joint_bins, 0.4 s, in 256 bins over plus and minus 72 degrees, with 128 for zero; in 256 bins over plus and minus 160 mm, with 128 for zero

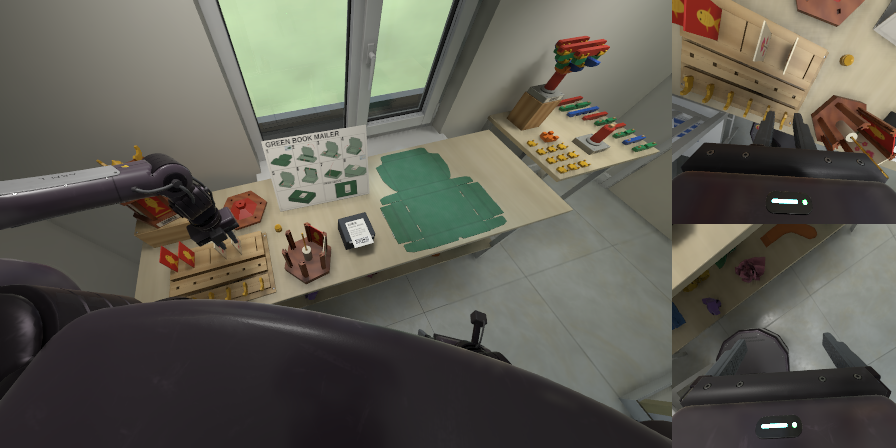R joints -60 5 10 132 -18 -52 17, 230 -259 140, 34 0 -94, 0 -100 0, 110. L joints 98 84 -126 112 -63 -9 -17, 347 403 211, 0 0 -100, 74 -67 0, 26. Torso joints 835. Base. Camera 119 17 823, 51 11 -85, 22 -98 0

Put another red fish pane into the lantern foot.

128 128 128 128 128 128 128 255 121 141 130 105 135 137 79 60 128 128 128 128
